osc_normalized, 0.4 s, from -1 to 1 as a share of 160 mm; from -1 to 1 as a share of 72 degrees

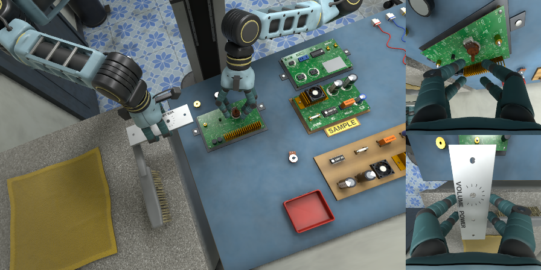R 473 -190 122, 0 0 -100, 99 15 0, 50, tips 18 -34 131, 19 33 131, -19 33 131, -19 -34 131. L 463 21 73, 47 -17 -87, 34 94 0, 26, tips 19 21 131, 19 -21 131, -19 -21 131, -19 21 131. Base. Camera 731 -40 660, -35 -7 -93, 19 97 -14

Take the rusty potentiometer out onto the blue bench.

[0.000, 0.000, 0.000, 0.000, 0.000, 0.000, 0.37, 0.000, 0.000, 0.000, 0.000, 0.000, 0.000, 0.000, 0.000, 0.000, 0.000, 0.000, 0.000, -0.003, -0.004, -0.087, 0.000, 0.000, 0.000, 0.53, 0.000, 0.000, 0.000, 0.000, 0.000, 0.000, 0.000, 0.000, 0.000, 0.000, 0.000, 0.000, 0.000, 0.000, 0.000]
